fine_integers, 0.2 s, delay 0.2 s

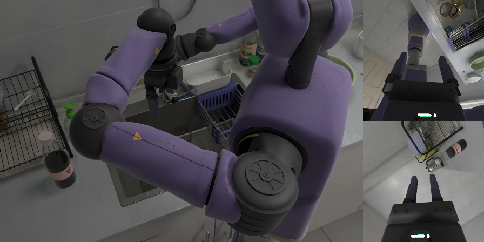R 431 -254 558, 86 37 -36, -45 19 -87, 26. L 272 -49 653, 0 0 -100, 0 -100 0, 68. Camera 5 443 1193, 28 -61 -74, -92 -39 -3
43123,-25440,55828,-14334,13631,-5351,2610,27167,-4923,65287,-31393,-5,20,6800

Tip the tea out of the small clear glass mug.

45189,-20859,52383,-21105,6920,-7396,2610,27182,-4918,65303,-31406,-9,17,6800
